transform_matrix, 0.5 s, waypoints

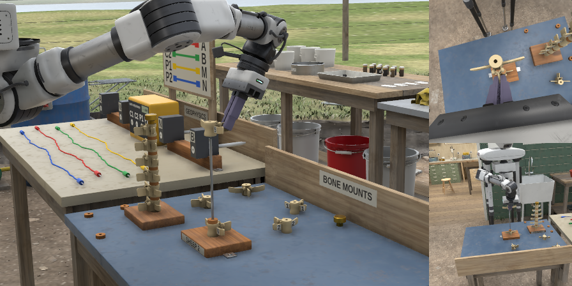R 683 -83 270, -47 5 -88, 11 99 0, 3. Base. Camera -126 -1349 546, 51 83 -21, 85 -53 -3
matrix: -0.874 0.112 -0.473 0.683 0.100 0.994 0.050 -0.083 0.476 -0.004 -0.880 0.270; gripper: 0.003
base: 0.000 0.000 0.000

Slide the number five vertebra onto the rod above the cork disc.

matrix: -0.874 0.112 -0.473 0.683 0.100 0.994 0.050 -0.083 0.476 -0.003 -0.879 0.260; gripper: 0.000
